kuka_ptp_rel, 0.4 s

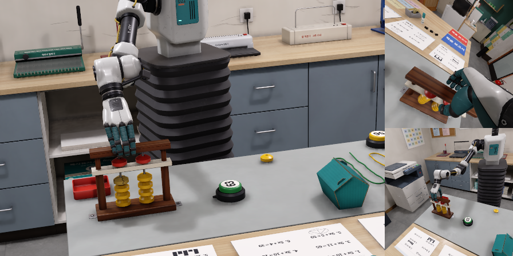R joints 47 24 62 22 -72 2, 636 -443 993, 2 9 -100, 98 -21 0, 52, tips 15 11 125, 21 80 126, 4 76 125, -12 77 122, -27 84 111. Torso joints 412. Base. Camera 2218 -930 1590, -87 37 -32, 41 91 -6

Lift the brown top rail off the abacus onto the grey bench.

GRIP(37.7)
SET_thumb({thumb_x 0.0, thumb_y 4.5, thumb_z 0.0})
SET_index({index_x 0.0, index_y -7.0, index_z 0.0})
SET_middle({middle_x 0.0, middle_y -6.6, middle_z 0.0})
SET_ring({ring_x 0.0, ring_y -6.4, ring_z 0.0})
